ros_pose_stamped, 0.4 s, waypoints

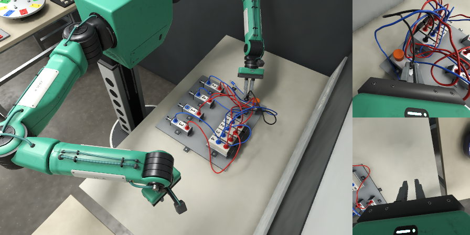R 566 -440 214, 1 1 -100, -12 -99 -1, 20. L 561 210 93, 34 -58 -74, -86 -51 0, 11. Base. Camera 731 -589 956, -35 45 -82, 80 60 -1
right_pose: {position: {x: 0.5658, y: -0.4400, z: 0.2139}, orientation: {x: -0.998, y: 0.062, z: -0.006, w: 0.007}}
right_gripper: {position: 0.0195}
left_pose: {position: {x: 0.5612, y: 0.2099, z: 0.0935}, orientation: {x: 0.812, y: -0.459, z: 0.313, w: 0.179}}
left_gripper: {position: 0.0111}
base: {forward: 0.0000, left: 0.0000, turn_left: 0.000}

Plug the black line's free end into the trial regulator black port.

right_pose: {position: {x: 0.5661, y: -0.4397, z: 0.2139}, orientation: {x: -0.998, y: 0.062, z: -0.006, w: 0.006}}
left_pose: {position: {x: 0.5616, y: 0.2103, z: 0.0893}, orientation: {x: 0.812, y: -0.459, z: 0.313, w: 0.179}}
left_gripper: {position: 0.0000}
